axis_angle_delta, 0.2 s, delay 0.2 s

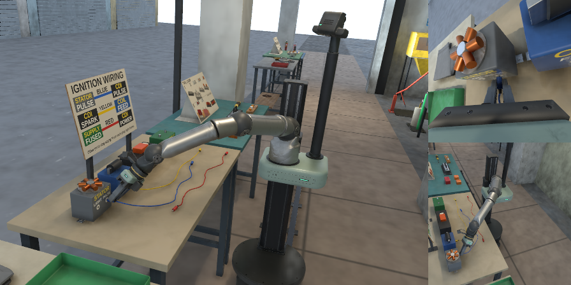R 702 -548 894, 42 -54 -73, -87 0 -50, 11. Camera 1723 98 1585, -90 -24 -36, -28 96 6

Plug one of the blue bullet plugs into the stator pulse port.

position: -0.4 -1.5 -0.1; rotation: -0.78 0.10 -0.62 0.6; gripper: 0.0
